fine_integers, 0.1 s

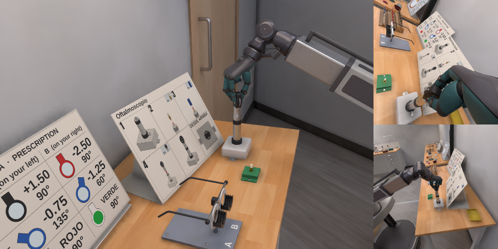R 663 156 215, 0 0 -100, 53 84 0, 14, tips 14 33 122, 24 62 123, 7 62 123, -8 29 64, -17 31 56. Base. Camera 125 1097 646, 57 -70 -44, -79 -61 -5
66258,15643,21531,-8743,-30160,-53,1390,1434,3330,12153,2358,6232,12268,710,6209,12302,-753,2878,6383,-1708,3067,5630,0,0,0

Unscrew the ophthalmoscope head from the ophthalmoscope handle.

66153,15634,21233,-8452,-30242,-61,38,1576,6342,10737,2145,4569,11774,498,4571,11492,-770,2898,6256,-1665,3065,5676,-5,3,1
